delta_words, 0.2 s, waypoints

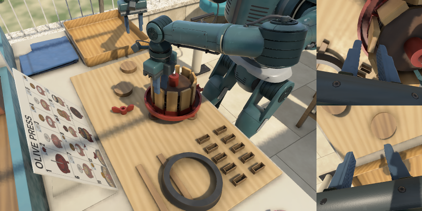R -109 473 929, 0 100 0, -94 0 -35, 47. L 2 508 583, 0 100 -1, 65 1 76, 26. Base. Camera 694, -1 71 70, 100 1 0

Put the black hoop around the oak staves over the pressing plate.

R right 0 L right 14 up 8 near 37 tipnear 2 ccw 8 tipleft 1 open 13 B500500500
